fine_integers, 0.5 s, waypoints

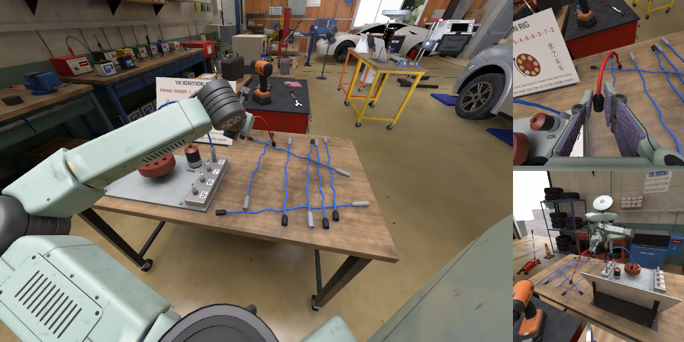R 706 -252 1077, 65 -46 -61, -70 -68 -23, 18. Base. Head -29 41. Camera 230 -40 1352, 66 -36 -66, -48 -88 0
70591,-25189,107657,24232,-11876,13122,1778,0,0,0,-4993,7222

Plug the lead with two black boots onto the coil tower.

78940,-11459,107964,17961,-13348,18871,17,-3,-1,0,-4983,7224
